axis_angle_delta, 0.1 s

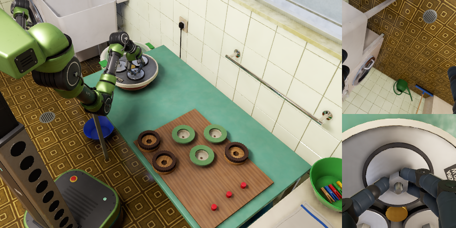R 617 -98 939, -2 1 -100, -89 45 2, 15, tips 0 -19 145, 12 10 146, -12 16 146. L 532 686 953, 33 34 -88, -94 6 -33, 126, tips 0 75 145, 12 -74 147, -12 -74 147. Base. Camera -372 -949 1981, 58 36 -73, 53 -85 0

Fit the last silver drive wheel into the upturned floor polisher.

right position: -0.1 0.0 -0.5; rotation: 0.26 -0.96 -0.02 0.1; gripper: 0.1; thumb: 0.0 0.1 -0.1; index: 0.0 0.0 0.0; middle: 0.0 -0.1 -0.1
left position: 0.0 0.0 0.0
base: 0.0 0.0 0.0
